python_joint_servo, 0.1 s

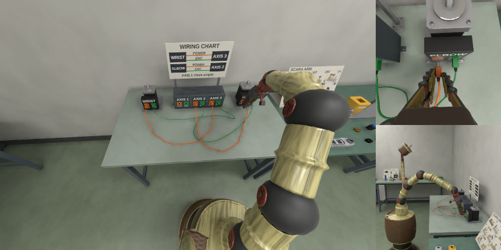R joints 4 28 15 74 10 47 -29, 794 -21 75, 30 10 -95, 32 -95 0, 19. Torso joints 39. Camera 51 210 702, 58 16 -80, 26 -96 0
arm.servo_j([0.076, 0.484, 0.254, 1.285, 0.177, 0.818, -0.506])
arm.gripper.move(0.019)
torso.move(0.039)

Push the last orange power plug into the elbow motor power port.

arm.servo_j([0.073, 0.496, 0.251, 1.271, 0.179, 0.816, -0.505])
arm.gripper.move(0.000)
